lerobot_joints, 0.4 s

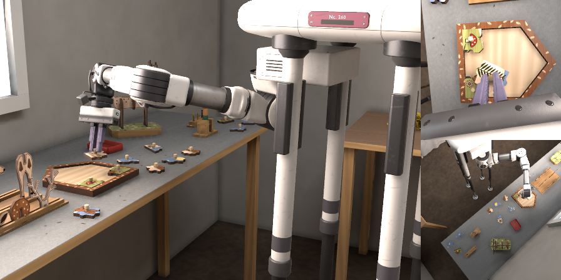R joints -65 104 93 98 89 101 -141, 719 210 945, -10 32 -94, 94 33 1, 10. Torso joints 606. Base. Camera -463 1308 1385, 55 -79 -25, -82 -57 1
{"j1.pos": -64.9, "j2.pos": 104.5, "j3.pos": 92.5, "j4.pos": 98.0, "j5.pos": 88.7, "j6.pos": 100.8, "j7.pos": -140.8, "grip.pos": 9, "t1.pos": 605.8, "forward.pos": 0.0, "left.pos": 0.0, "turn_left.pos": 0.0}

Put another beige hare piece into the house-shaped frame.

{"j1.pos": -66.1, "j2.pos": 105.3, "j3.pos": 96.6, "j4.pos": 89.8, "j5.pos": 85.7, "j6.pos": 100.3, "j7.pos": -148.2, "grip.pos": 0, "t1.pos": 606.4, "forward.pos": 0.0, "left.pos": 0.0, "turn_left.pos": 0.0}
